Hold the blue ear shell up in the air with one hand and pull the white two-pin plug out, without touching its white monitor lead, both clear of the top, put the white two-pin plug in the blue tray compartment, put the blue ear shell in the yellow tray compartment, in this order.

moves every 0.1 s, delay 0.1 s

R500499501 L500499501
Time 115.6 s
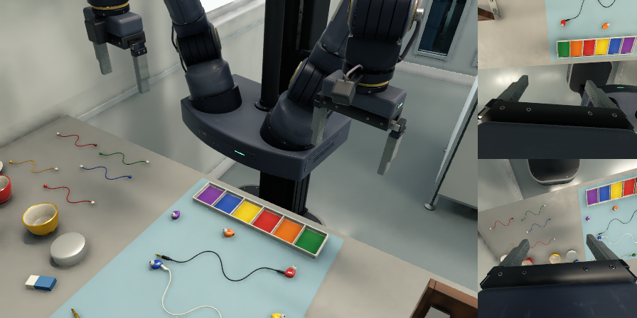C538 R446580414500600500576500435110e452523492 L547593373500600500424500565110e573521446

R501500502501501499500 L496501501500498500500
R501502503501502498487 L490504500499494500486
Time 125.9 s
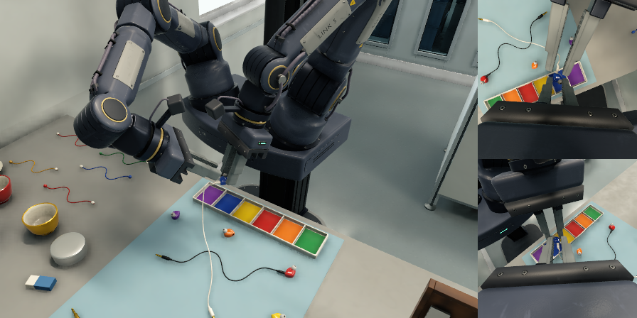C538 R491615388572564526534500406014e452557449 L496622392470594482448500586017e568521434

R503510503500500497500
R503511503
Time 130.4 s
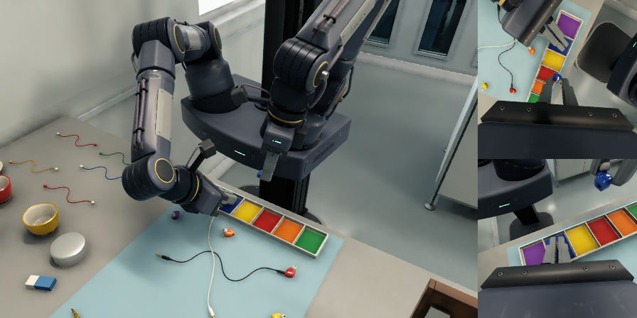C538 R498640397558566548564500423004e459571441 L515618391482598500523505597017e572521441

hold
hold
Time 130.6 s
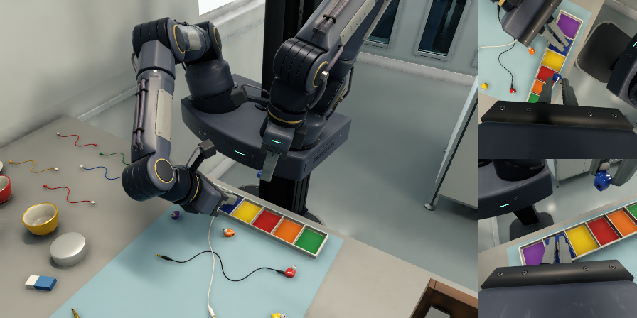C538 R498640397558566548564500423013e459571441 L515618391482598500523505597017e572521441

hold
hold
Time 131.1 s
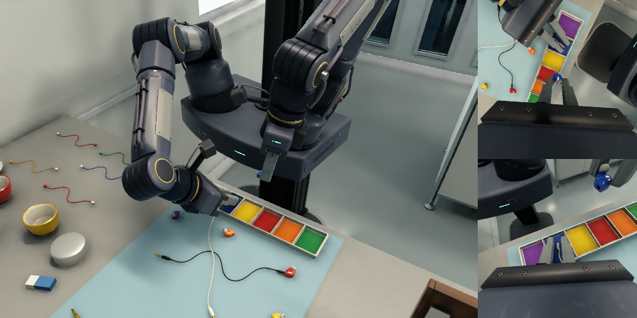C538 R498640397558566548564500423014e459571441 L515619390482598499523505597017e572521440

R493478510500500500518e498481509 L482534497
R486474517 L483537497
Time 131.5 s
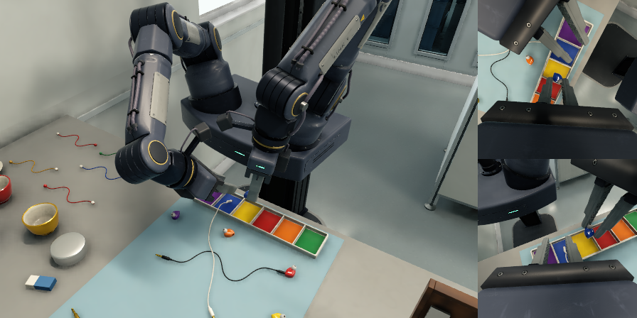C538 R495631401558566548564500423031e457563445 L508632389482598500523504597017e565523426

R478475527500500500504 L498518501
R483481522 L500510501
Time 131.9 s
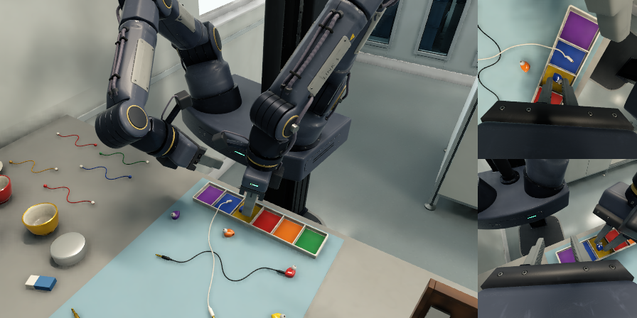C538 R486622411558566547563500423050e452550454 L506641388482598500523505597017e560525419

L500500501
hold
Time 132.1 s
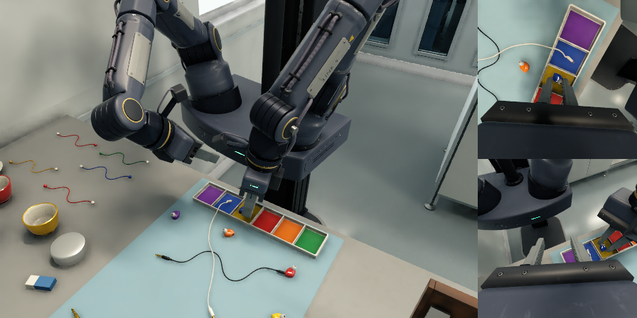C538 R485620412558566548563500423050e451549456 L506641388482598500523505597017e560525419

hold
hold
L500500501499500500510
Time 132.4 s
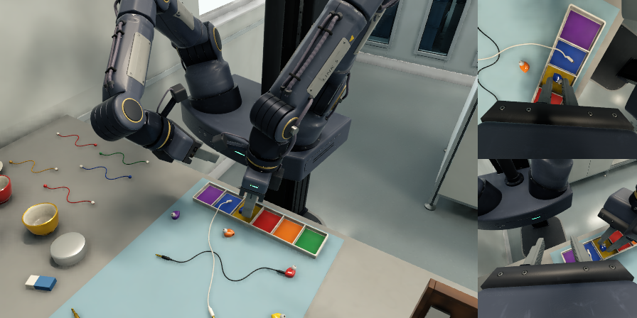C538 R485620412558566548564500423050e451549456 L506641388482598500523505597017e560525419

L500500501499500500508
L500499501500500500500
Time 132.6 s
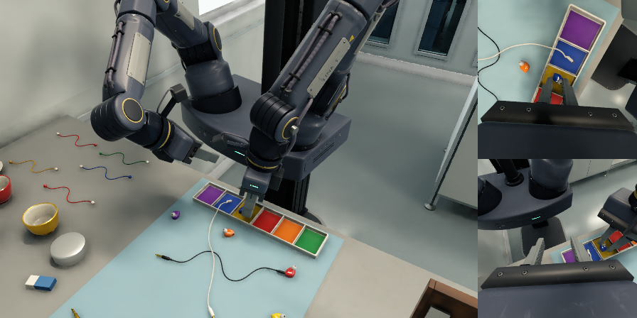C538 R485620412558566548564500423050e451549456 L506641388481598499523505597017e560525419

hold
hold
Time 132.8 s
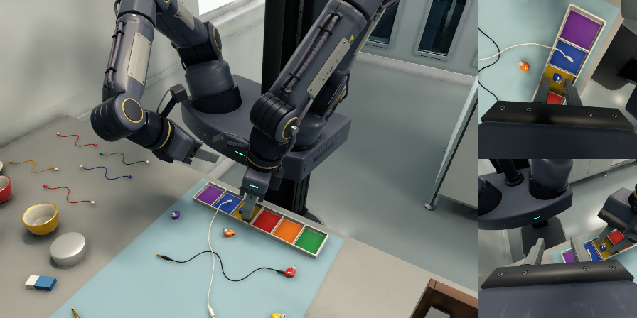C538 R485620412558566548564500423050e451549456 L506641388482598499523505597027e560525419

L501496501
L502491501500500500504
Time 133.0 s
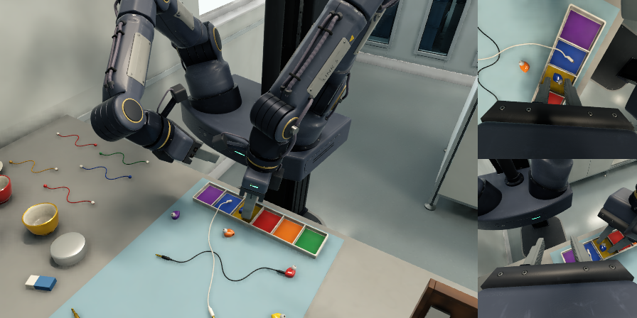C538 R485620412558566548564500423050e451549456 L506641388482598499523505597025e560525419

L502482501
L502473502500500500520
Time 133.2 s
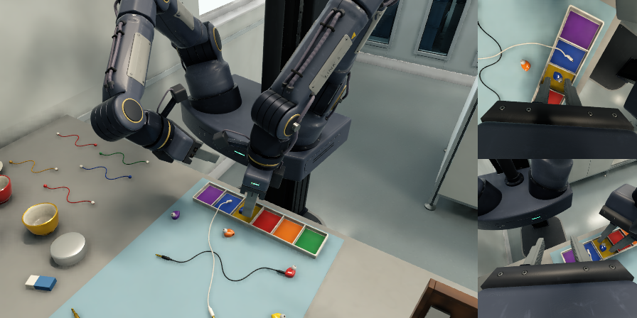C538 R485620412558566548564500423050e451549456 L507639388482598499523505597025e561525420

L501463501
L501459501500500500518
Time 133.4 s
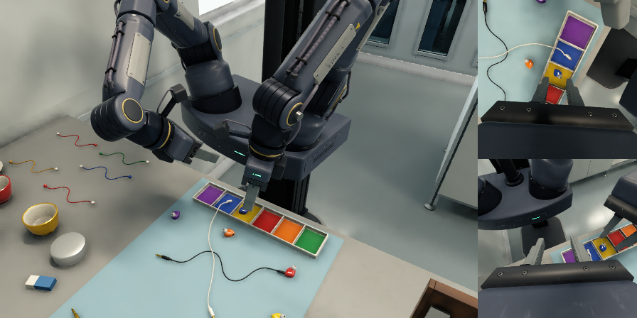C538 R485620412558566548564500423050e451549456 L507633388481598499523505597039e563523424

L500465501
L500476502
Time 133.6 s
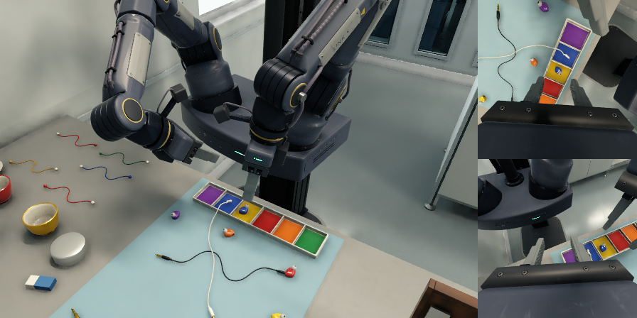C538 R485620412558566548564500423050e451549456 L508624388481598499523505597050e567522430

L499488501
L500495501
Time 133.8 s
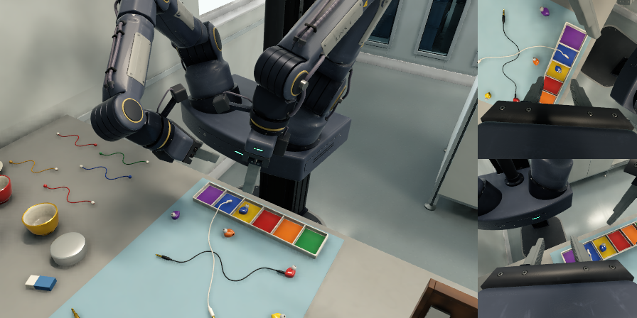C538 R485620412558566548564500423050e451549456 L507620388481598499523505597050e568522433

hold
hold
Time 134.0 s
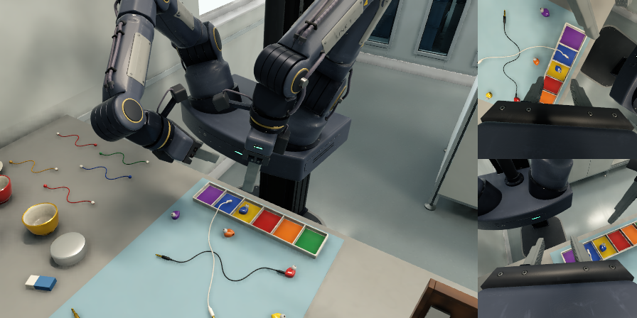C538 R485620412558566548564500423050e451549456 L507620388481598500523505597050e569522434

hold
hold
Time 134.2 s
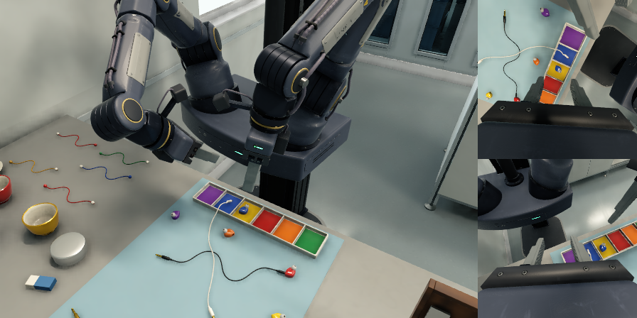C538 R485620412558566548564500423050e451549456 L508620388481598499523505597050e569522434

hold
hold
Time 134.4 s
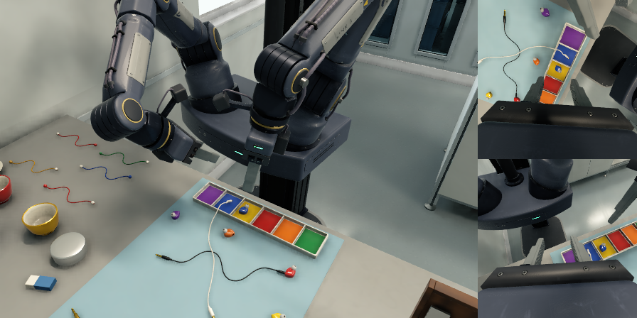C538 R485620412558566548564500423050e451549456 L508620388481598499523505597050e569522434

hold
hold
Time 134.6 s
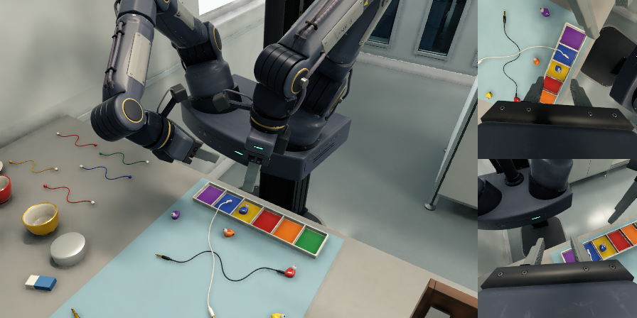C538 R485620412558566548564500423050e451549456 L508620388481598499523505597050e569522434

done
